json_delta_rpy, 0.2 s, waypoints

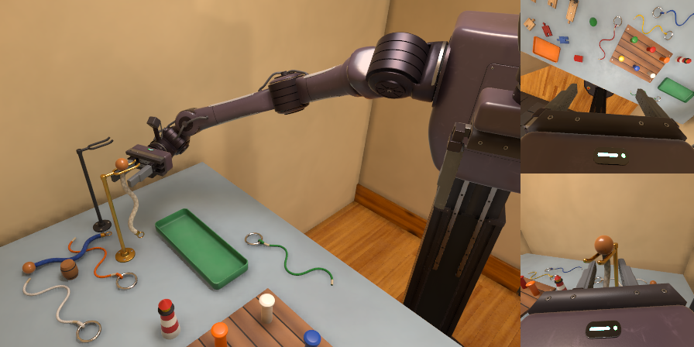R 306 -775 1011, 100 3 0, 3 -100 1, 41. L 441 -51 1280, 0 0 -100, 0 -100 0, 110. Base. Camera 833 -141 1537, -74 -37 -56, -45 89 0

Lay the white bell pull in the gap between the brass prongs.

{"right": {"position": {"x": -6.0, "y": 0.1, "z": -0.7}, "grip": 0.63}, "left": {"position": {"x": -0.1, "y": 0.0, "z": 0.1}}, "base": {"forward": 0.1, "left": 0.0, "turn_left": 0.0}}
